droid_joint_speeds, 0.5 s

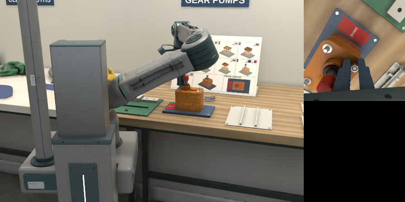R joints -78 -65 -78 111 -62 92 -101, 371 -305 105, 0 0 -100, 93 38 0, 12. Torso joints 448. Camera -1068 -212 492, 95 2 -31, 2 -100 -1

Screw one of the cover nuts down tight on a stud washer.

[0.02, 0.36, -0.28, -0.03, 0.25, -0.34, 1.88, 1.00, 0.003]
